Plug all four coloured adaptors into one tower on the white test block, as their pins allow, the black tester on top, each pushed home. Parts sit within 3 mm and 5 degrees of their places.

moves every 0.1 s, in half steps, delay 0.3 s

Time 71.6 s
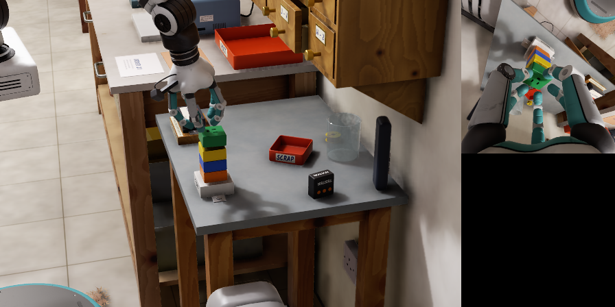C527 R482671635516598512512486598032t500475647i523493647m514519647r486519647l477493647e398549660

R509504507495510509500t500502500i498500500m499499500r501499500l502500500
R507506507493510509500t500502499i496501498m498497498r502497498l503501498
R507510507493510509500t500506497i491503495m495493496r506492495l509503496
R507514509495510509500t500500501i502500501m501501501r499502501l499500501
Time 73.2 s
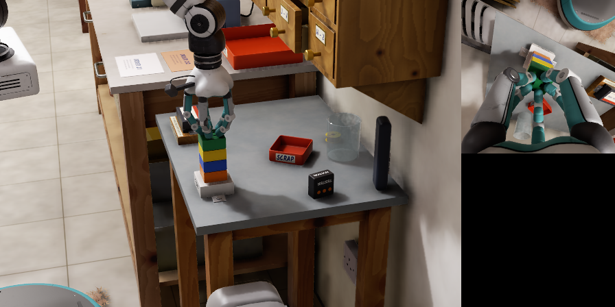C527 R486679638501600499529500596023t500480646i519494646m512516646r489516646l481494646e409556662

Rt500501500i498500500m499499500r501498499l502501499
Rt500504498i493502497m496495497r504494497l507502497
Rt500508496i489503494m493491494r507490494l512504494
Rt500509496i488503494m492490494r508488493l512504493
Rt500508496i488503493m492490493r508485492l512504492
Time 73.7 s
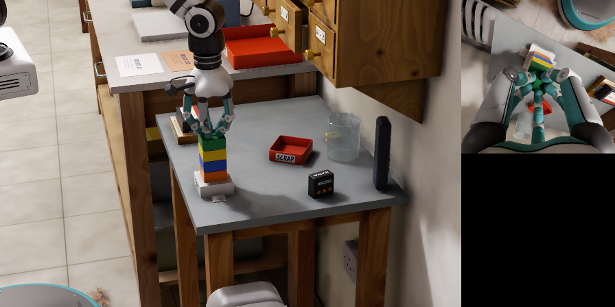C527 R486679638501600499529500596022t500481645i518495645m511515645r489517645l483494645e410557662

R490528501t500504499i495502497m497495497r505489495l505501497
R490518499i497502498r505489496l502500499
R490496497499500504500i496502498l503500499
R492476497498498502500i496502498r505490496l503500499
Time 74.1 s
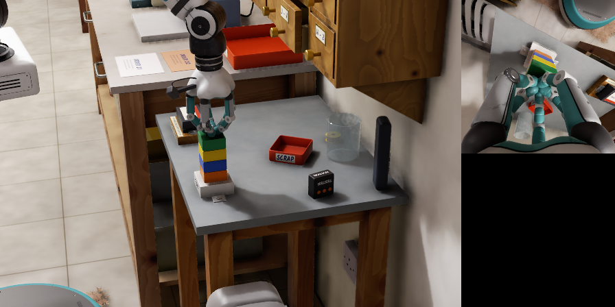C527 R488680638502600500529500596008t500488641i509496640m504508640r492514642l493499639e410557662

R508464499490496497500t500490503i509498503m507508503r497503501l489496504
R520464501480492495500t500465506i535490507m522530508r480527506l464488508
R530474500473486492500t500452505i548485506m529540507r470541505l449484507
R538484499467484490500t500462502i545486502m528539503r472538502l455486503
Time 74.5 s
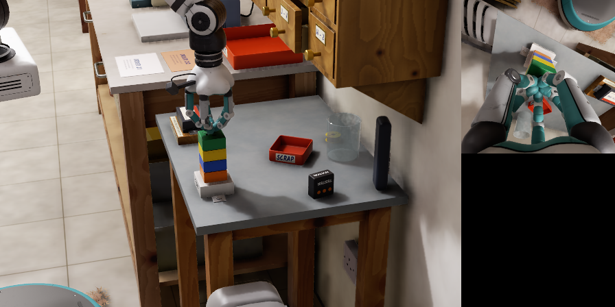C527 R487676638501600498528502596007t500487642i509496641m505507640r493510642l493498640e408555663

R540492499465482487500t500476498i529491499m518525499l470491499
R538498499465482489500r492511498l486495498
R536506499467482490500
R536510499469480490500
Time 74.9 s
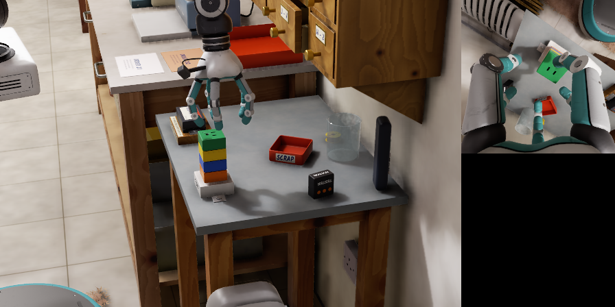C527 R496671637510596474517524596107t500438648i558481647m536549648r463550647l442482648e408554669

R534516501471480492500
R533520498473482492500
R533524496473482492500
R535528497473482494500
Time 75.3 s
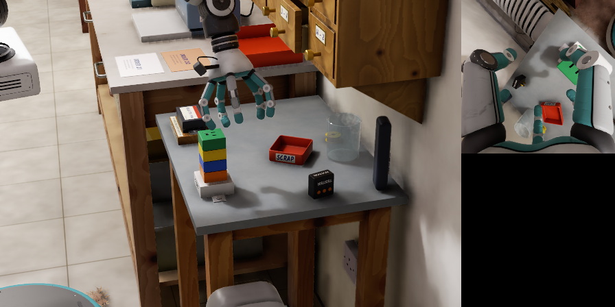C527 R504672636520588456507543590117t500433646i564480647m539554647r461554646l437479646e411556673

R539534497473482494500
R541538495473482494500
R549540494471482494500
R558542492469482494500
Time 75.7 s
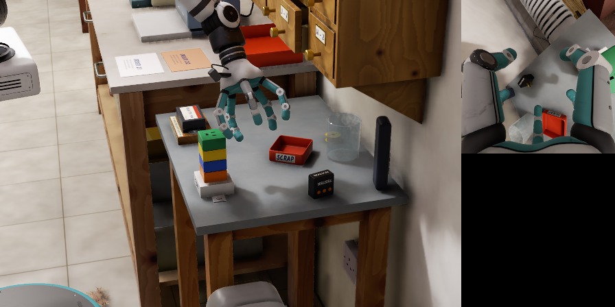C527 R514678635531575441496563578118t500433646i564480647m539554647r460554646l436479646e419564676

R568540491471484494500
R576534492473488494500
R572522493478492495500
R560512492486494496500
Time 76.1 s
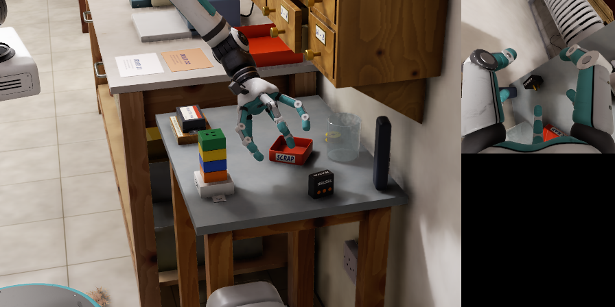C527 R527687633542559431489578561118t500433646i564480647m539554647r460554646l436479646e430578678

R539502493492496497500
R519500494496498497500
R506500499
hold
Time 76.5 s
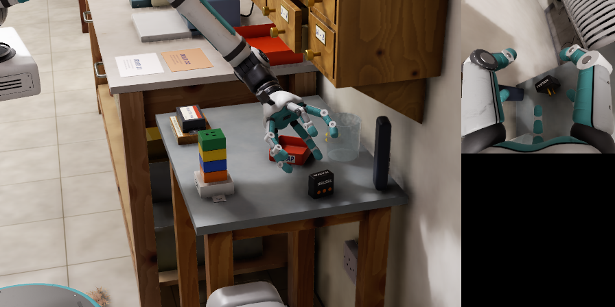C527 R541689631546550427488585551118t500433646i564480647m539554647r460554646l436479646e436591679

hold
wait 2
R501506494
R506512489
R511520481498502498500
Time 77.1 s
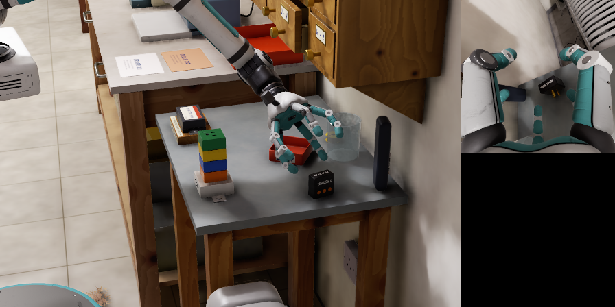C527 R542689631547549427489586550118t500433646i564480647m539554647r460554646l436479646e436592679

R513524478
R513526476
R513524478500500500500t500504500i498500500m499499500r501498500l502501500
R511522481t500503500i499500500m500499500r501499500l501501500
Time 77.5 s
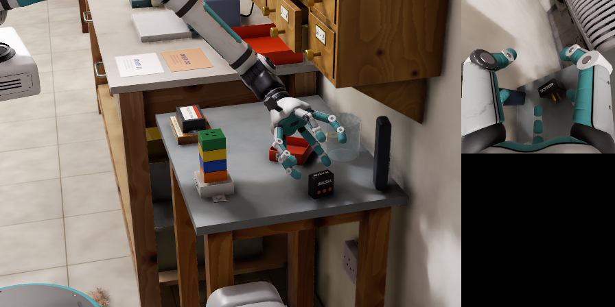C527 R544693627546548426490586550118t500433646i564480647m539554647r460554646l436479646e438597677

R508518485t500508500i492503500m495493500r505493500l509503500
R503510490t500500501i499500500m500499500r501499500l502501500
R501506496t500502500i497501500m498497500r502497500l503501500
Ri496501500m498497500r503496500l504501500
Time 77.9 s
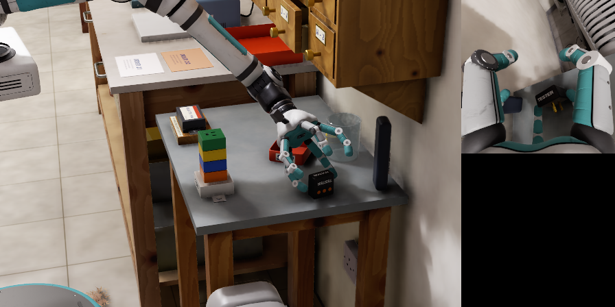C527 R547698623546549426490586550112t500437646i562480647m538553647r462552646l439480646e439604675

R498504502
Rt500502500i495502500m497496500r503496500l504501500
Rt500501500i499500500m499499500r501499500l501500500
Rt500508499i490503499m494492499r507491499l510503499
